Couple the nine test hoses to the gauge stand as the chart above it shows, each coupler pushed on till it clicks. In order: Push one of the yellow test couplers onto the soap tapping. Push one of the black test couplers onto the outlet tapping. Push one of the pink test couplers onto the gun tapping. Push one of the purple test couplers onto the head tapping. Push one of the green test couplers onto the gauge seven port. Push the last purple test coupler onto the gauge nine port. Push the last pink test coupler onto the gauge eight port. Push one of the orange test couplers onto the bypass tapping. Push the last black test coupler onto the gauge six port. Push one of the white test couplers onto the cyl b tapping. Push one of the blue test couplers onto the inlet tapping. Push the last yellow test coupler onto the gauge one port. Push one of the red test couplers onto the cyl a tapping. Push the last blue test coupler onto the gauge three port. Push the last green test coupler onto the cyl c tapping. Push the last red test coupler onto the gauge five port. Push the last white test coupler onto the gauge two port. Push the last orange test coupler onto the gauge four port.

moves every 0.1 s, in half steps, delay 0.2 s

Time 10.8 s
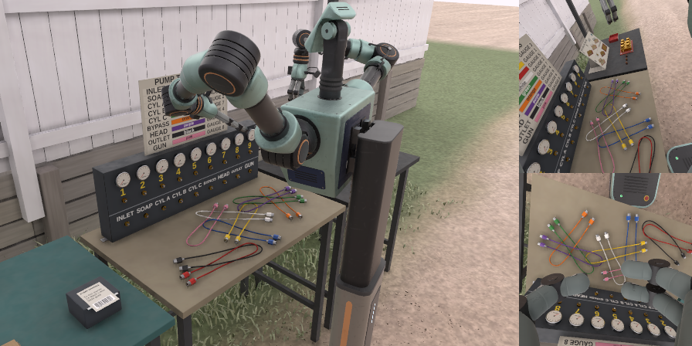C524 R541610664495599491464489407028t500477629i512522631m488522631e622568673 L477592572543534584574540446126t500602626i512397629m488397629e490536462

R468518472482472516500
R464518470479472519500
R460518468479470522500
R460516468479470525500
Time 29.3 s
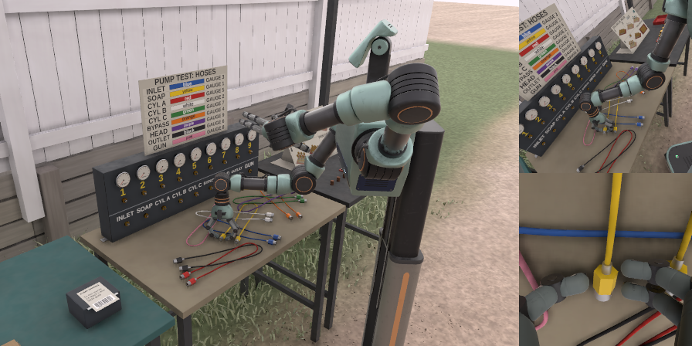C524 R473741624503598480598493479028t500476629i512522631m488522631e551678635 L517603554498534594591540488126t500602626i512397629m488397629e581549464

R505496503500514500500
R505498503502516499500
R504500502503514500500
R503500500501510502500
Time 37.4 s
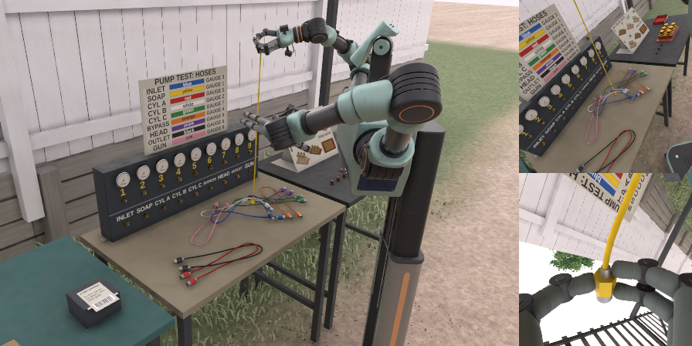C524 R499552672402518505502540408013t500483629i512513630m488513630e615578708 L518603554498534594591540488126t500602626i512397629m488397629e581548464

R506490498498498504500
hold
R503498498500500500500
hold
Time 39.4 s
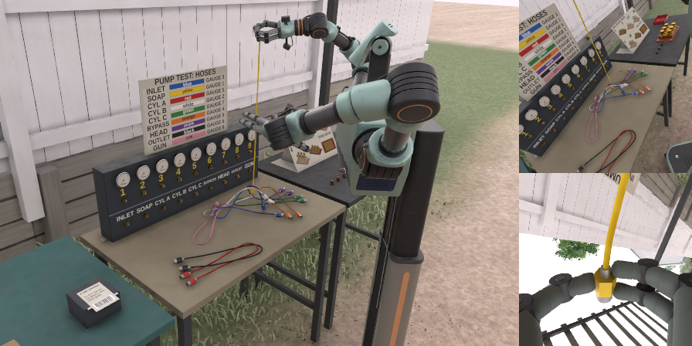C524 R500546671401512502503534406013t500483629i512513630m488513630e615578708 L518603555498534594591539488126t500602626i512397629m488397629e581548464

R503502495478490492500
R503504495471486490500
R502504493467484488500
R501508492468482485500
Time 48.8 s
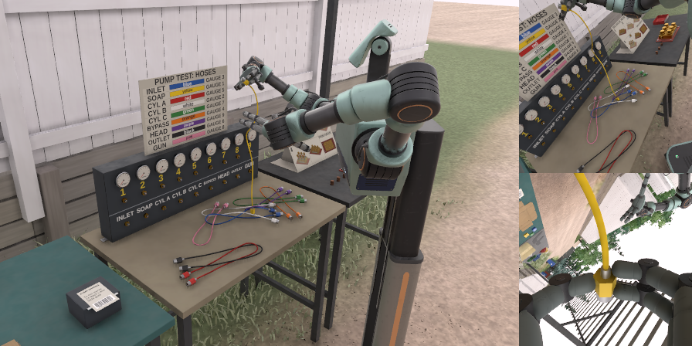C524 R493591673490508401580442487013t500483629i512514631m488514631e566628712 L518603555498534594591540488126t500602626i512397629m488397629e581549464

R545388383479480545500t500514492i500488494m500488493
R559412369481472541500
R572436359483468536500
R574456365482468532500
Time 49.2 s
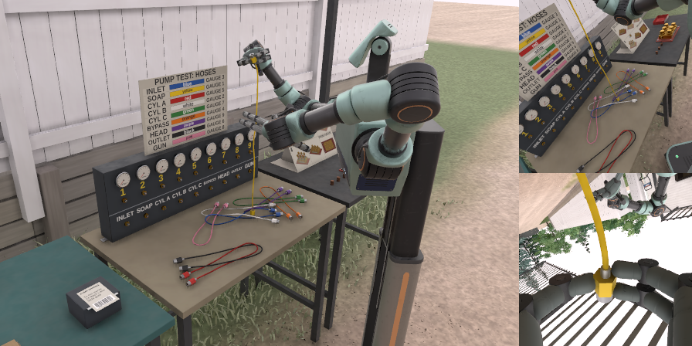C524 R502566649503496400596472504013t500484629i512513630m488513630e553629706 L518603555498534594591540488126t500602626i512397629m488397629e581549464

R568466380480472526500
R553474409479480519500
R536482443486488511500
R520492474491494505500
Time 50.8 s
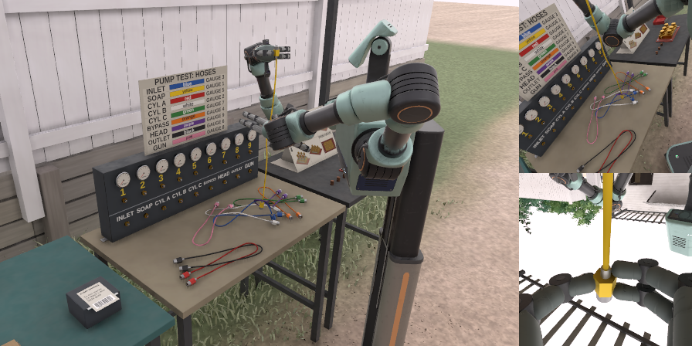C524 R519556617531483406595501531013t500484629i512513630m488513630e531638683 L518603555498534594591540488126t500602626i512397629m488397629e581549464

hold
hold
hold
B499498500
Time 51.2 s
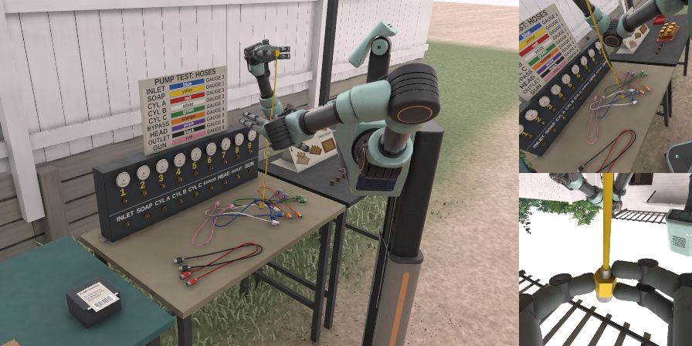C524 R519556617531483406595501531013t500484629i512513630m488513630e531639683 L517603555498534594591540488126t500602626i512397629m488397629e581549464

B493492500
B485482500
B476472501
B468462501
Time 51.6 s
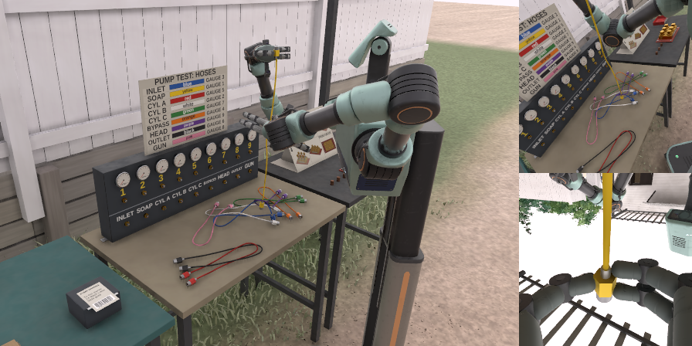C524 R520556618531483406595500531013t500484629i512513630m488513630e532638684 L518604555498534594591539488126t500602626i512397629m488397629e582549465

B463456501
B460453501
B461454501
B465458500
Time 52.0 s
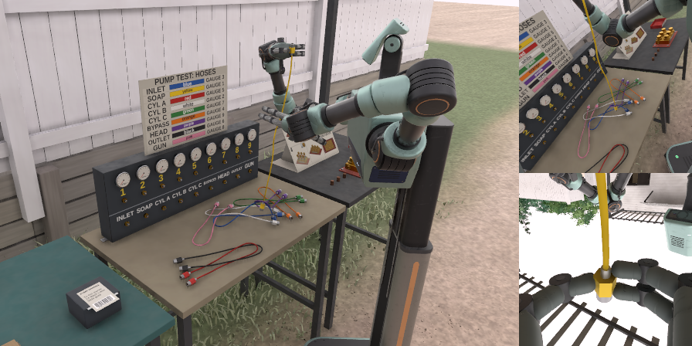C524 R536556635531483407595501531013t500484629i512513630m488513630e545638699 L534603573498534594591540488126t500602626i512397629m488397629e596549479

B470464500
B479475501
B487484501
hold
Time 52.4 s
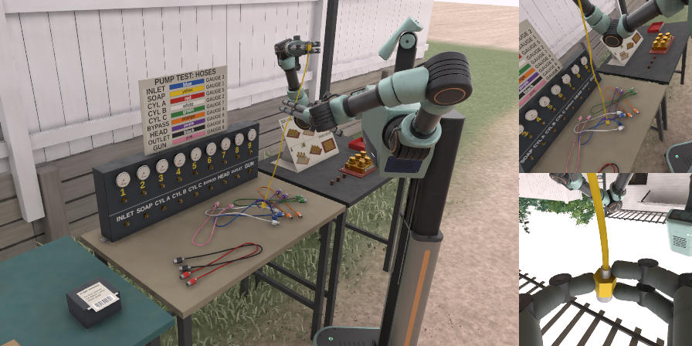C524 R550556653531482407595501531013t500484629i512513630m488513630e560639716 L549603590498534594591540488126t500602626i512397629m488397629e611548498

hold
hold
hold
hold
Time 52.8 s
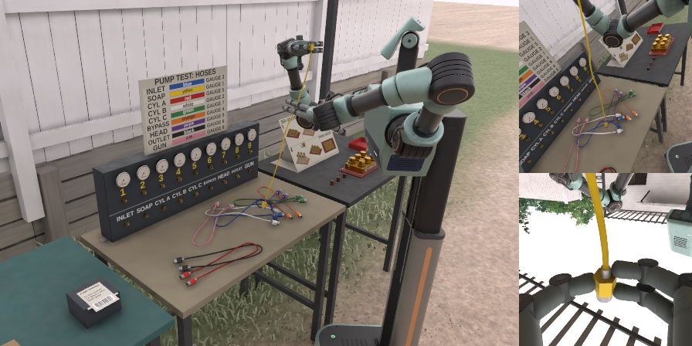C524 R552556654531483407595501532013t500484629i512513630m488513630e563639720 L550603592497534594591540488126t500602626i512397629m488397629e614549501

hold
hold
hold
hold
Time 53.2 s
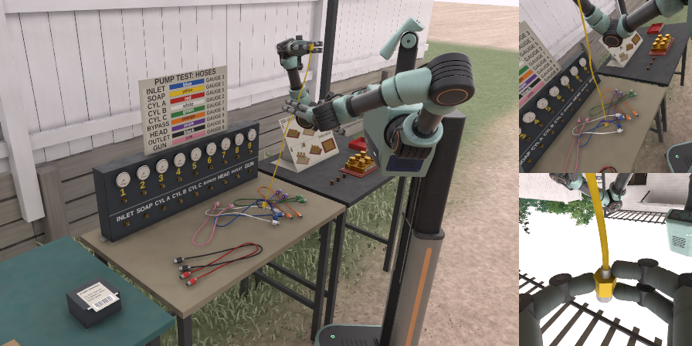C524 R552556655531483407595501532013t500484629i512513630m488513630e563638720 L551603592497534594591540488126t500602626i512397629m488397629e615549501

hold
hold
hold
R494504518504506499500
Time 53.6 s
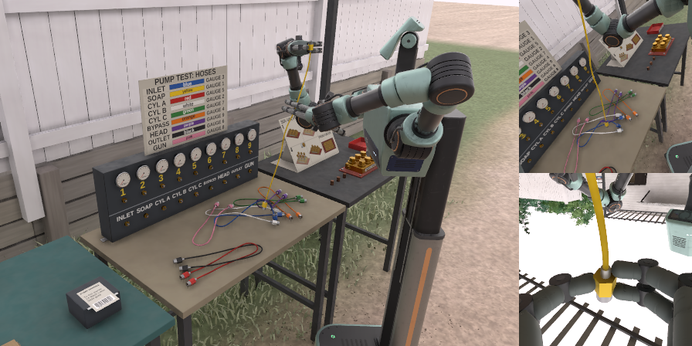C524 R551556654531483407595500532013t500484629i512513630m488513630e563639720 L550603592497534594591539488126t500602626i512397629m488397629e614549501

R473512537509512498500
R452522559512518496500
R434532575513526494500
R424536588515532496500
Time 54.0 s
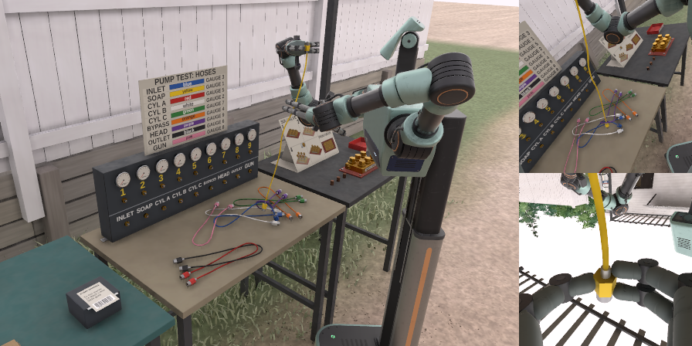C524 R547558659526486404597498526013t500484629i512513630m488513630e565637724 L550603592497534594591540488126t500602626i512397629m488397629e614549501

R423538592513536497500
R426538590513538500500 L504498499
R427542591514538502500
R439546594515536503500
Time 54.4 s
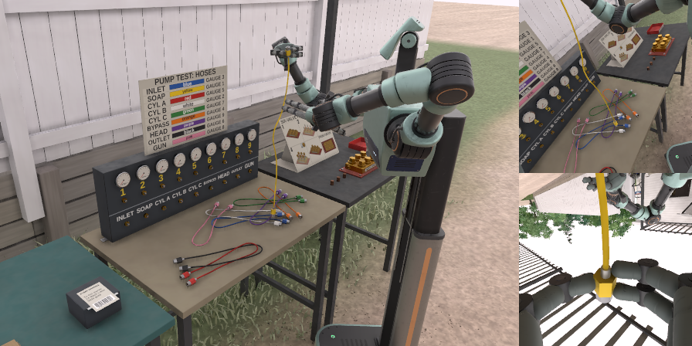C524 R530566678502495400600494502013t500484629i512513630m488513630e575633736 L550603592497534594591540488126t500602626i512397629m488397629e614549501

R449552597520534502500
R457560603522534503500
R463566601525532503500
R471578582527524499500
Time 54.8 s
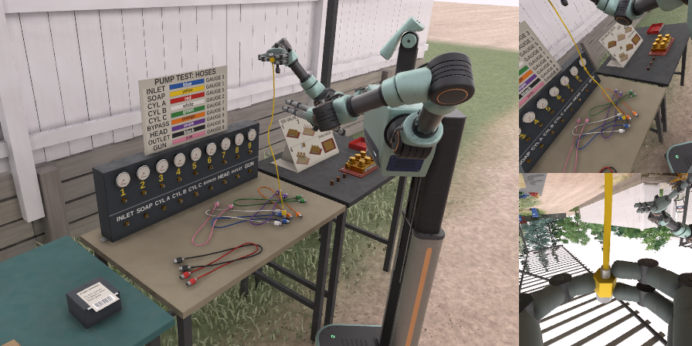C524 R516577699476507403597497475013t500484629i512513630m488513630e585629744 L550603592497534594591540488126t500602626i512397629m488397629e614549501

R477596561528516496500
R487612528526502494500
R496622501526492494500
R499628483521488494500
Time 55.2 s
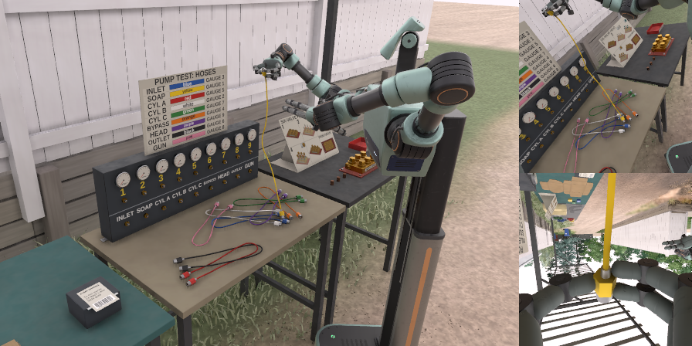C524 R509597716462525411592502461013t500484629i512513630m488513630e594627748 L550603592497534594591540488126t500602626i512397629m488397629e614549501

R500624474513488494500
R499626467508488494500t500513492i500489494m500489494
R497622464503490495500
R494614464496494495500t500514492i500488494m500488494
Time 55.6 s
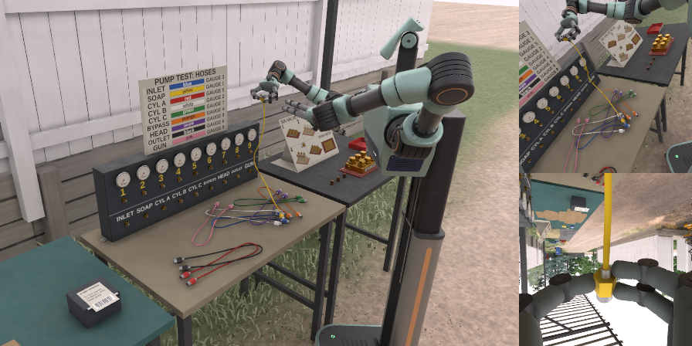C524 R509625712471538412595503470013t500484629i512513630m488513630e596634746 L550603592497534594591539488126t500602626i512397629m488397629e614549501

R494604464493496495500
R496582470493500495500t500513492i500489494m500489494
R499554480496502495500t500510494i500491496m500491496
R503524490
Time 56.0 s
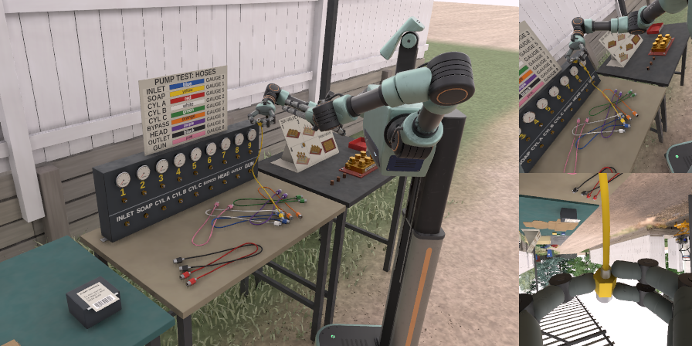C524 R507649705476536410597498474013t500484629i512513630m488513630e596646741 L550603592497534594591540488126t500602626i512397629m488397629e614549501

R502506496499500498500i500492496
hold
R502496499
hold
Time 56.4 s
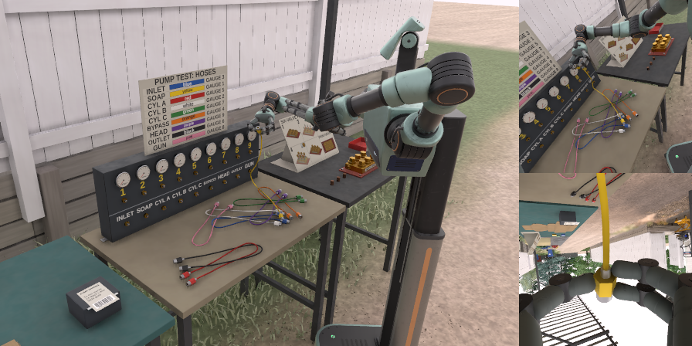C524 R507654703476534409596496474013t500483629i512514631m488513631e597650738 L550603592497534594591540488126t500602626i512397629m488397629e614549501

hold
R503494500
hold
hold
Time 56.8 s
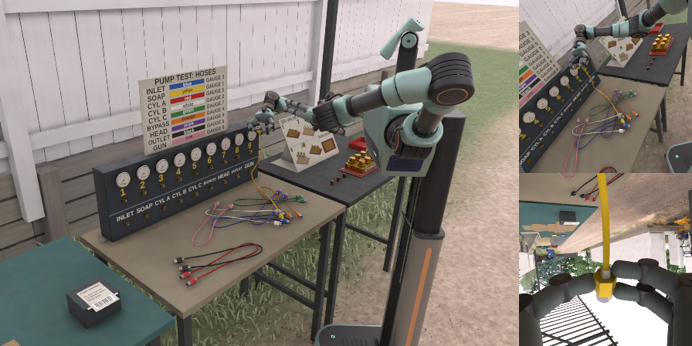C524 R507654703477534409596496474013t500483629i512514631m488513631e596650738 L550603592497534594591540488126t500602626i512397629m488397629e614549501

hold
hold
hold
R508478488501494502500
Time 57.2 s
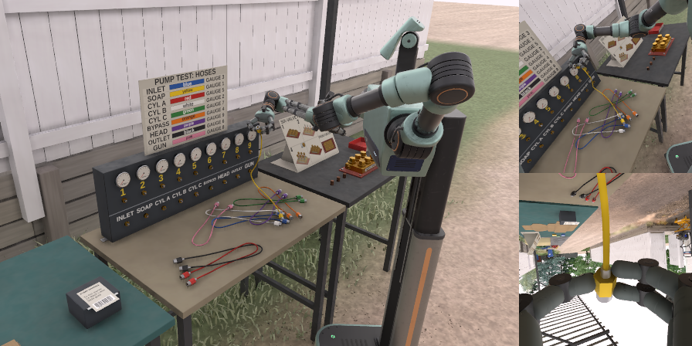C524 R507653703476534409596496474013t500483629i512514631m488513631e596650738 L550603592497534594591540488126t500602626i512397629m488397629e614549501

R514458476501488504500
R521432463501482507500
R527412450501478507500
R531398442499478506500
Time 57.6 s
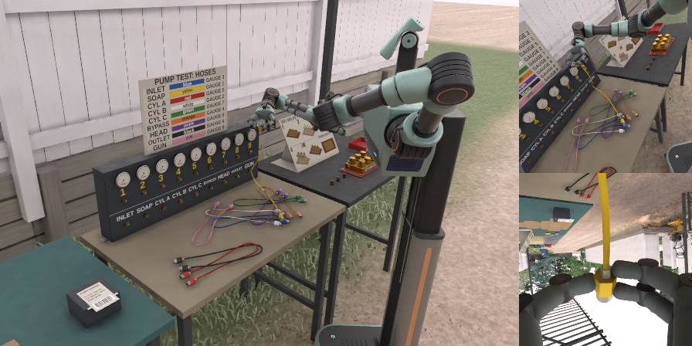C524 R508648700481534408598498479013t500483629i512514631m488513631e595649738 L550603592497534594591540488126t500602626i512397629m488397629e614549501

R533392438499478506500i500491495
R531390440501480504500
R530388441501484504500
R529386446499488506500
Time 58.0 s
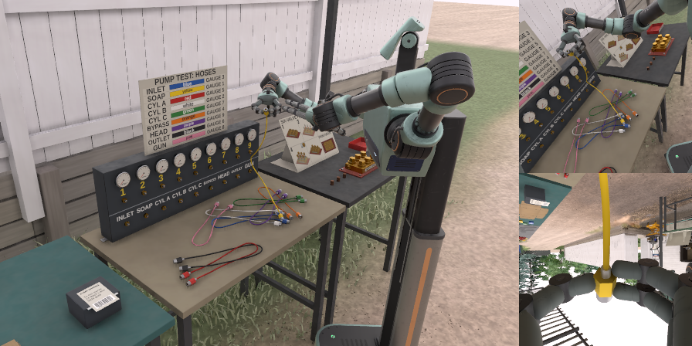C524 R515626688494534406600502495013t500483629i512514631m488513631e588647736 L550603592497534594591540488126t500602626i512397629m488397629e614549501

R528384452498494507500
R526382459497498505500
R525378460494500505500
R520378464490504503500
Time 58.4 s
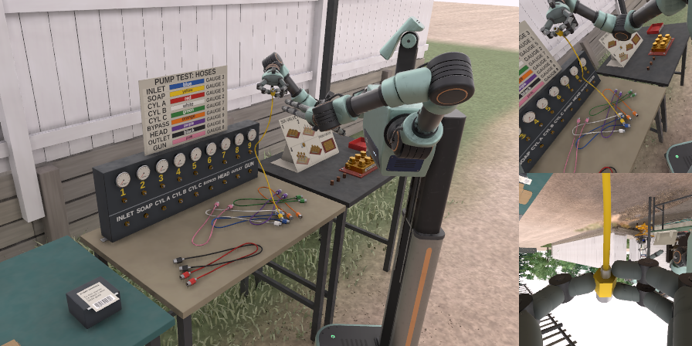C524 R520602677499534406600506502013t500483629i512514631m488513631e576641732 L550603592497534594591539488126t500602626i512397629m488397629e614549501

R512380467484506500500
R501378476479510496500
R490376485472512494500
R481384492469512494500m500491495
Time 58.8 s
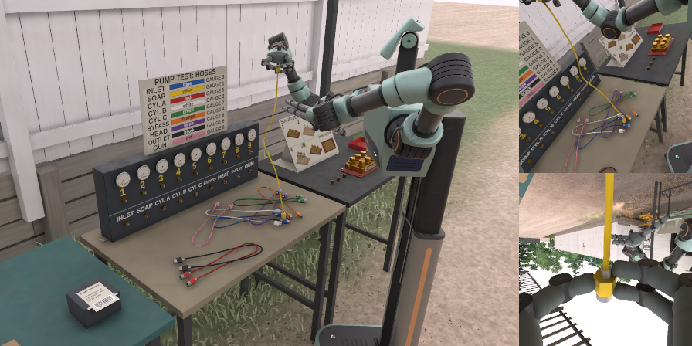C524 R523576670496527404600507498013t500483629i512514631m488513631e565632726 L550603592497534594591540488126t500602626i512397629m488397629e615549501

R479398496469512494500
R485422497475508494500t500512493i500489494m500489494
R492448499482506496500t500513492i500488493m500488493
R497474500489504499500t500514492
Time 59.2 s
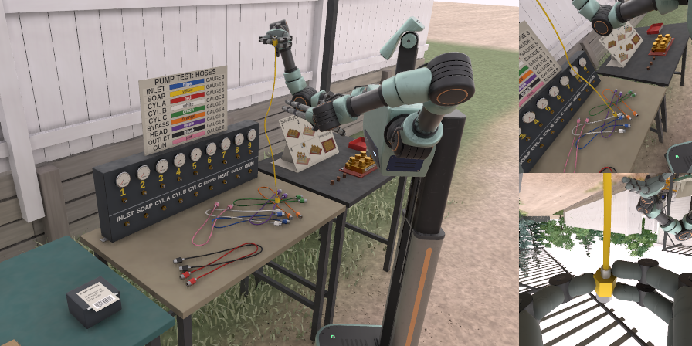C524 R518553668489507401599501489013t500483629i512513631m488513631e558622721 L550603592497534594591540488126t500602626i512397629m488397629e614549501

hold
hold
hold
R503498500
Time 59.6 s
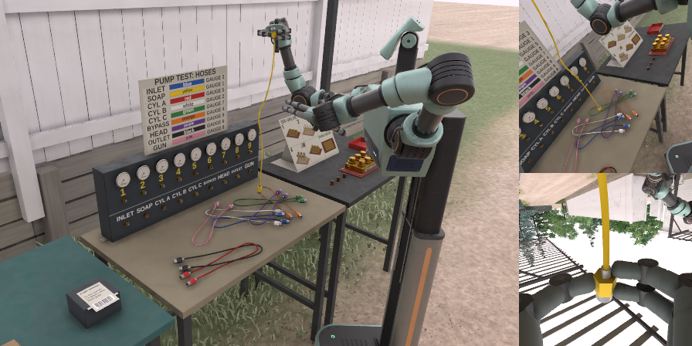C524 R517548668487501401599499487013t500484629i512513630m488513630e557620721 L550603592497534594591540488126t500602626i512397629m488397629e615549501

hold
hold
hold
hold
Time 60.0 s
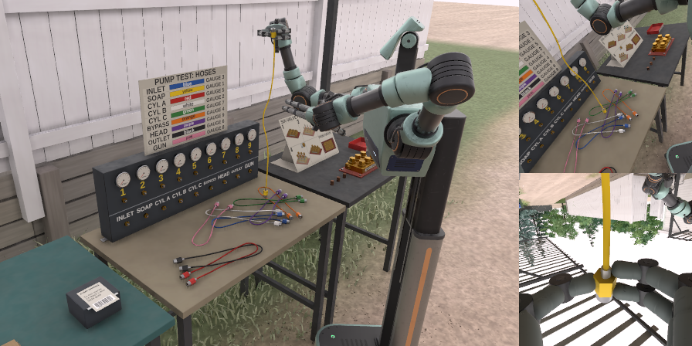C524 R517548668487500401599499487013t500484629i512513630m488513630e557620721 L550603592497534594591540488126t500602626i512397629m488397629e615549501

hold
hold
hold
hold
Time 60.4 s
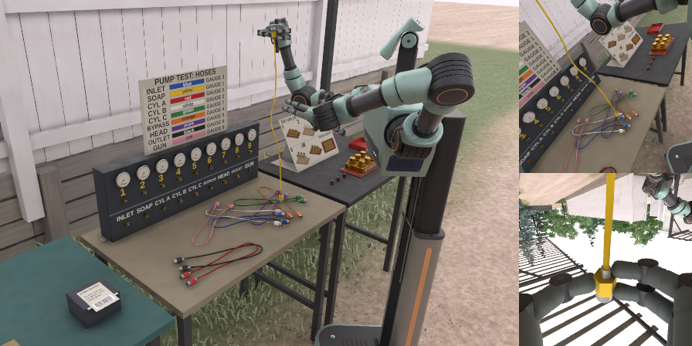C524 R517548668487500401599499487013t500484629i512513630m488513630e557620721 L550603592497534594591540488126t500602626i512397629m488397629e615549501

hold
hold
hold
hold
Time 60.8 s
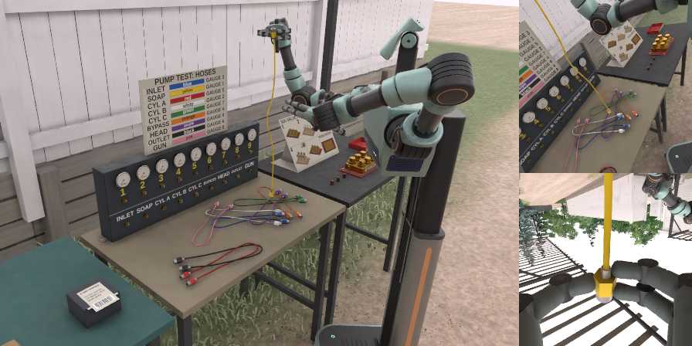C524 R517548668487500401599499487013t500484629i512513630m488513630e557620721 L550603592497534594591540488126t500602626i512397629m488397629e615549501

hold
hold
hold
hold
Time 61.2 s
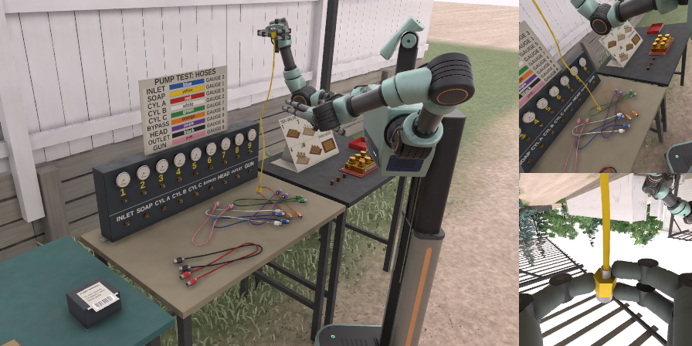C524 R517548668487500401599499487013t500484629i512513630m488513630e557620721 L550603592497534594591540488126t500602626i512397629m488397629e615549501

hold
hold
hold
hold
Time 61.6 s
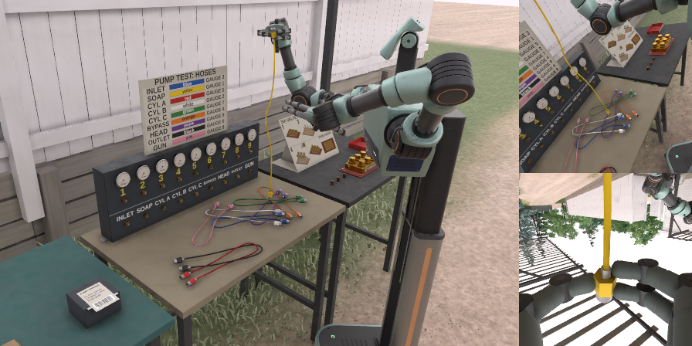C524 R517548668487500401599499487013t500484629i512513630m488513630e557620721 L550603592497534594591540488126t500602626i512397629m488397629e615549501

hold
hold
hold
hold
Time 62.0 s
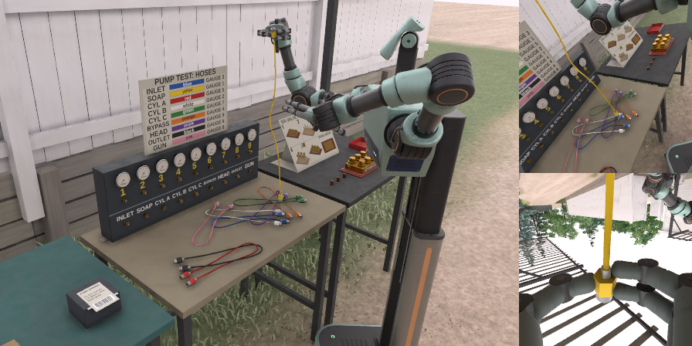C524 R517548668487500401599499487013t500484629i512513630m488513630e557620721 L550603592497534594591540488126t500602626i512397629m488397629e615549501

hold
hold
hold
hold
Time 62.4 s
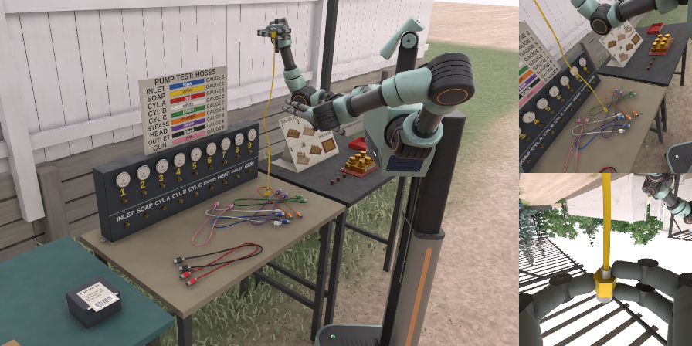C524 R517548668487500401599499487013t500484629i512513630m488513630e557620721 L550603592497534594591540488126t500602626i512397629m488397629e615549501

hold
hold
hold
hold
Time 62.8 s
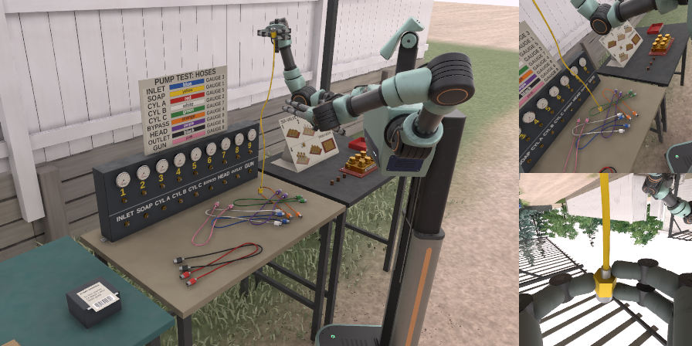C524 R517548668487500401599499487013t500484629i512513630m488513630e557620721 L550603592497534594591540488126t500602626i512397629m488397629e615549501

hold
hold
hold
hold
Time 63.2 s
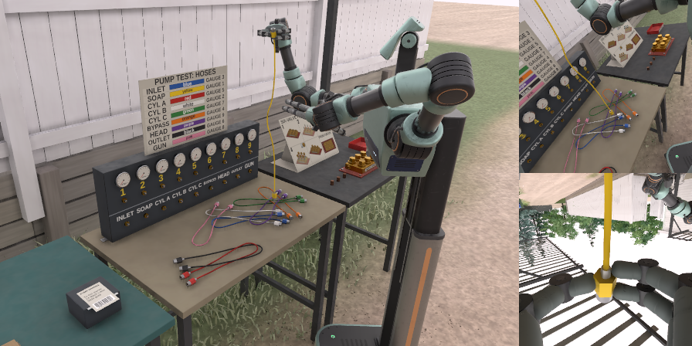C524 R517548668487500401599499487013t500484629i512513630m488513630e557620721 L550603592497534594591540488126t500602626i512397629m488397629e615549501

hold
hold
hold
hold
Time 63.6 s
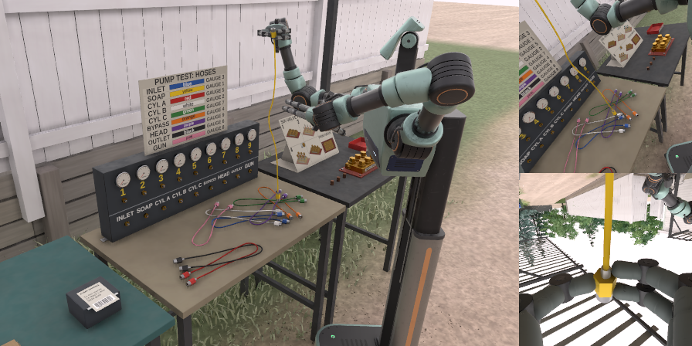C524 R517548668487500401599499487013t500484629i512513630m488513630e557620721 L550603592497534594591540488126t500602626i512397629m488397629e615549501

hold
hold
hold
hold
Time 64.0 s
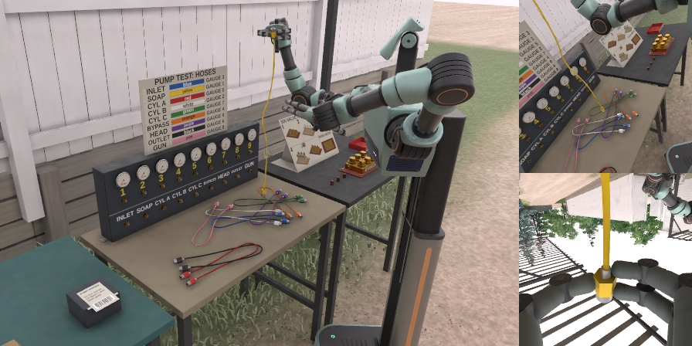C524 R517548668487500401599499487013t500484629i512513630m488513630e557620721 L550603592497534594591540488126t500602626i512397629m488397629e615549501

hold
hold
hold
hold
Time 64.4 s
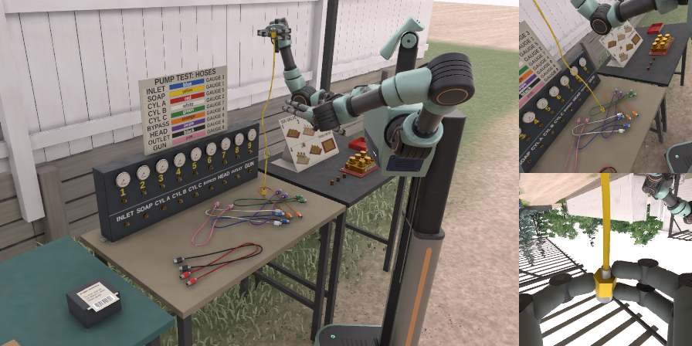C524 R517548668487500401599499487013t500484629i512513630m488513630e557620721 L550603592497534594591540488126t500602626i512397629m488397629e615549501

hold
hold
hold
hold
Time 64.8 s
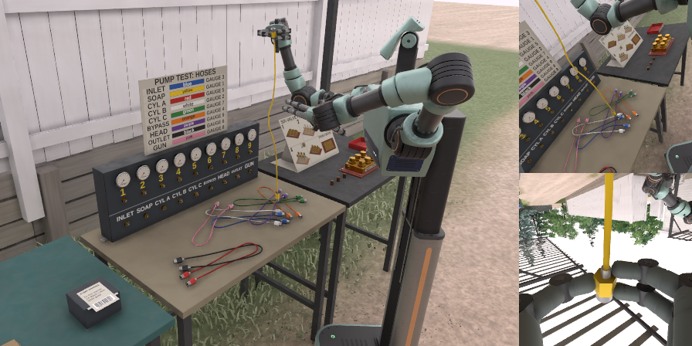C524 R517548668487500401599499487013t500484629i512513630m488513630e557620721 L550603592497534594591540488126t500602626i512397629m488397629e615549501

hold
hold
hold
hold
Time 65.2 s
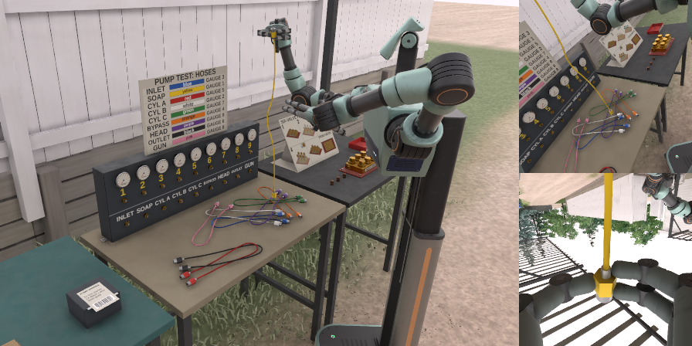C524 R517548668487500401599499487013t500484629i512513630m488513630e557620721 L550603592497534594591540488126t500602626i512397629m488397629e615549501

hold
hold
hold
hold
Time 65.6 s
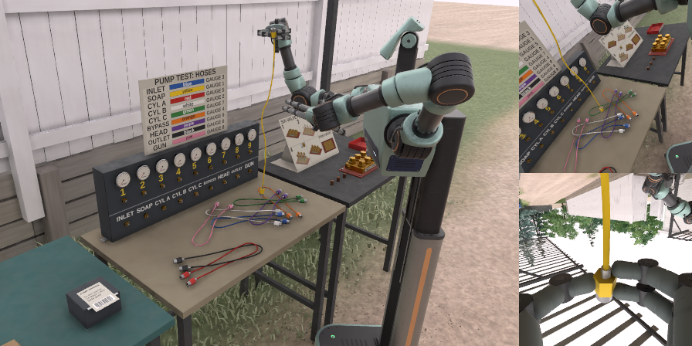C524 R517548668487500401599499487013t500484629i512513630m488513630e557620721 L550603592497534594591540488126t500602626i512397629m488397629e615549501

hold
hold
hold
hold
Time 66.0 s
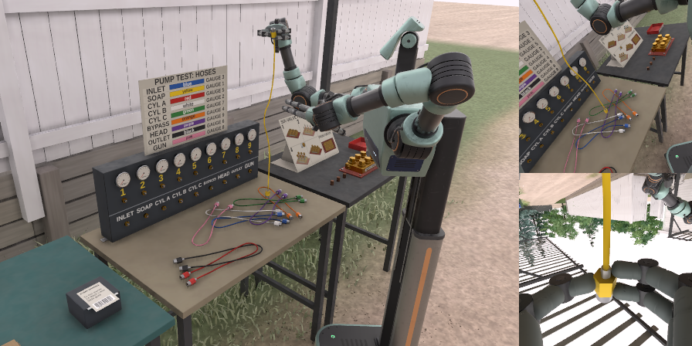C524 R517548668487500401599499487013t500484629i512513630m488513630e557620721 L550603592497534594591540488126t500602626i512397629m488397629e615549501

hold
hold
hold
hold
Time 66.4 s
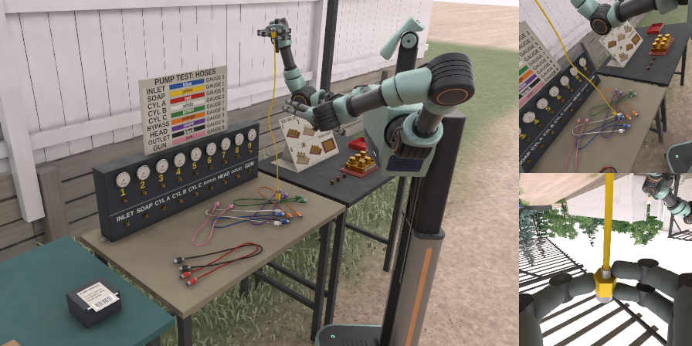C524 R517548668487500401599499487013t500484629i512513630m488513630e557620721 L550603592497534594591540488126t500602626i512397629m488397629e615549501

hold
hold
hold
hold
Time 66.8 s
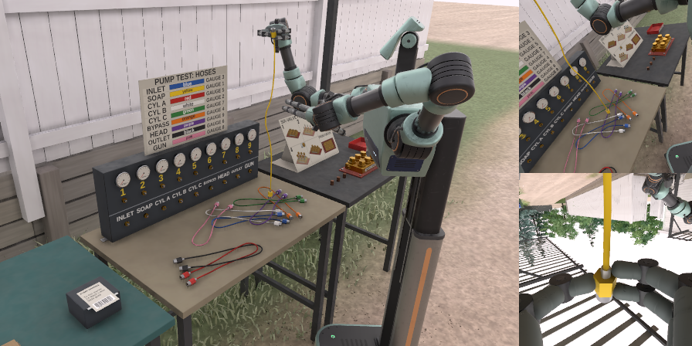C524 R517548668487500401599499487013t500484629i512513630m488513630e557620721 L550603592497534594591540488126t500602626i512397629m488397629e615549501

hold
hold
hold
hold
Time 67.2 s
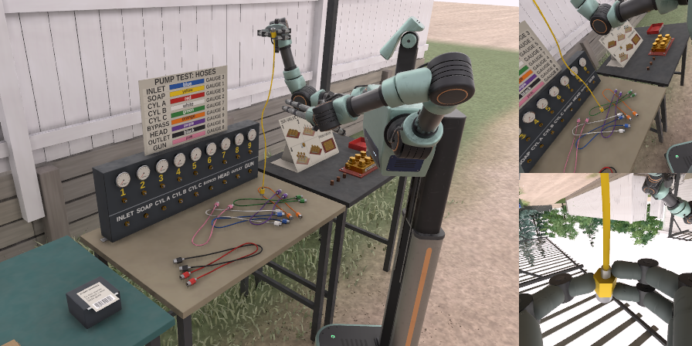C524 R517548668487500401599499487013t500484629i512513630m488513630e557620721 L550603592497534594591540488126t500602626i512397629m488397629e615549501

hold
hold
hold
hold
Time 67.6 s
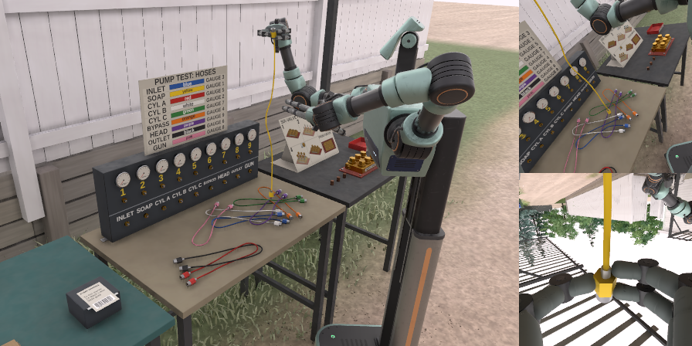C524 R517548668487500401599499487013t500484629i512513630m488513630e557620721 L550603592497534594591540488126t500602626i512397629m488397629e615549501

hold
hold
hold
hold
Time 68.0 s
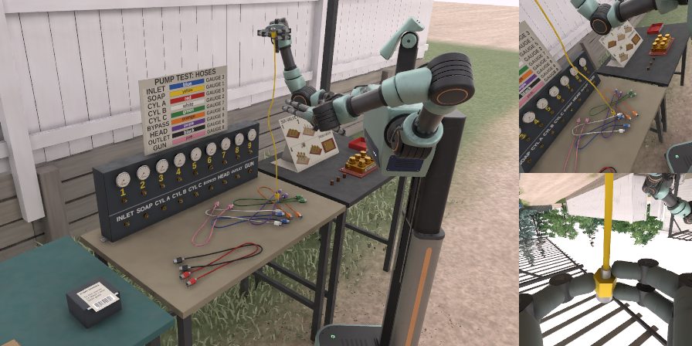C524 R517548668487500401599499487013t500484629i512513630m488513630e557620721 L550603592497534594591540488126t500602626i512397629m488397629e615549501

hold
hold
hold
hold
